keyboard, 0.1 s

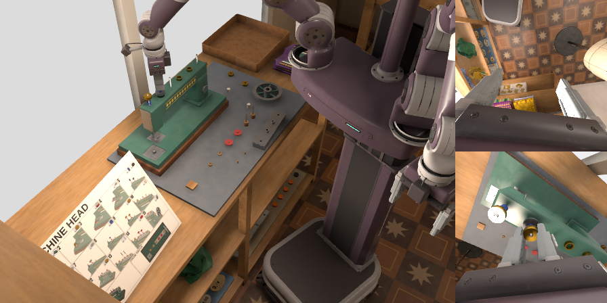R -232 964 1200, 0 100 1, -17 -1 99, 23. L 387 799 567, 0 100 0, 61 0 -79, 94. Base. Camera 1230, -1 73 68, 100 1 0

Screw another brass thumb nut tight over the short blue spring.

R> x5
